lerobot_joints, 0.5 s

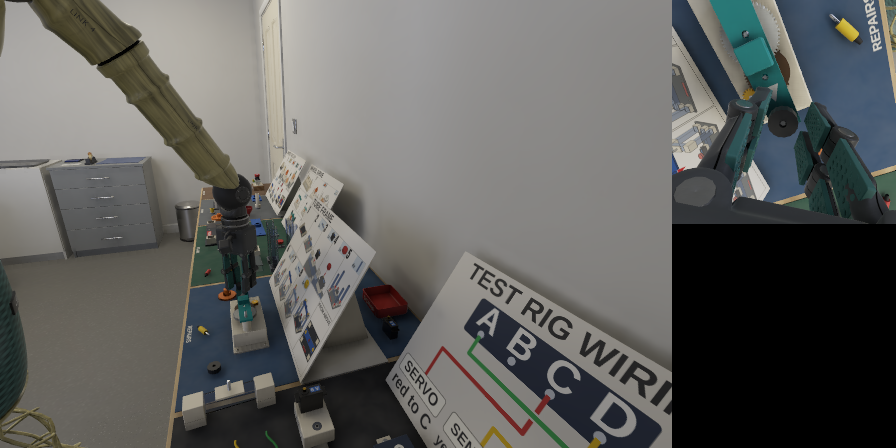R joints 154 -4 10 119 -2 -35 160, 624 -116 98, -1 0 -100, -53 85 0, 34. Torso joints 510. Camera 357 -850 520, 58 74 -34, 79 -61 1
{"j1.pos": 153.8, "j2.pos": -4.1, "j3.pos": 10.1, "j4.pos": 119.1, "j5.pos": -1.5, "j6.pos": -34.9, "j7.pos": 160.2, "grip.pos": 30, "t1.pos": 510.0}

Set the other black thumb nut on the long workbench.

{"j1.pos": 153.7, "j2.pos": -4.0, "j3.pos": 10.2, "j4.pos": 119.1, "j5.pos": -1.7, "j6.pos": -35.0, "j7.pos": 159.9, "grip.pos": 9, "t1.pos": 509.9}
